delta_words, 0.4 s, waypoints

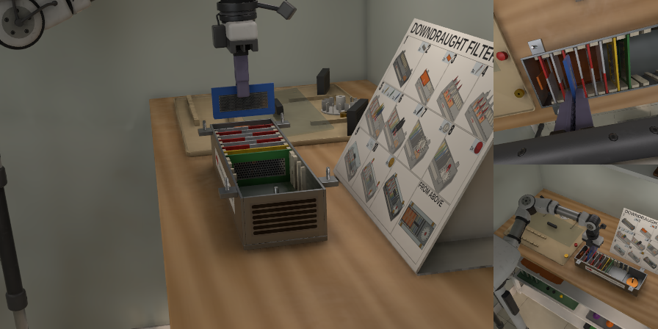R -24 270 1279, 0 100 1, 15 1 -99, 3. Base. Camera 1232, -2 30 95, 100 6 0

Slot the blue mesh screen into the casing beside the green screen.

R right 24 down 21 near 130 tipaway 0 close 3
